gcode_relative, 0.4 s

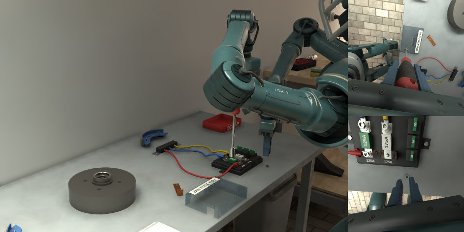R 322 -55 58, -1 1 -100, 27 -96 -1, 16. L 291 244 311, 0 0 -100, 99 -12 0, 34. Base. Camera -286 1294 652, 57 -76 -31, -80 -60 2

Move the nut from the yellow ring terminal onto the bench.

T1 G91 G1 X73.0 Y29.9 Z9.2 A-1.3 B7.4 C-21.4 S16.0
T2 G91 G1 X0.0 Y0.0 Z0.0 A0.0 B0.0 C0.0 S0.0
